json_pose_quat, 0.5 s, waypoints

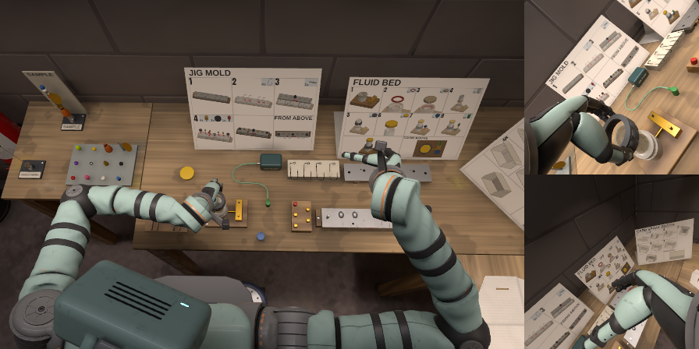R 383 -395 479, 62 50 -60, 32 -86 -39, 81, tips 13 -10 103, 18 89 104, 3 90 105. L 380 -40 153, 1 0 -100, -99 16 -1, 52, tips 13 -6 104, 20 -71 105, 4 -72 105. Base. Camera 43 -186 1187, 38 1 -93, 1 -100 0
{"right": {"position": [0.383, -0.395, 0.479], "rotation": [0.249, -0.892, -0.076, -0.369], "gripper": 0.081, "thumb": [0.013, -0.010, 0.103], "index": [0.018, 0.089, 0.104], "middle": [0.003, 0.090, 0.105]}, "left": {"position": [0.380, -0.040, 0.153], "rotation": [0.003, -0.649, 0.760, -0.003], "gripper": 0.052, "thumb": [0.013, -0.006, 0.104], "index": [0.020, -0.071, 0.105], "middle": [0.004, -0.072, 0.105]}, "base": [0.000, 0.000, 0.000]}

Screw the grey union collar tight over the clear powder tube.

{"left": {"position": [0.380, -0.040, 0.127], "rotation": [0.003, -0.649, 0.760, -0.004], "gripper": 0.038, "thumb": [0.014, -0.028, 0.101], "index": [0.019, -0.060, 0.104], "middle": [0.004, -0.061, 0.103]}}
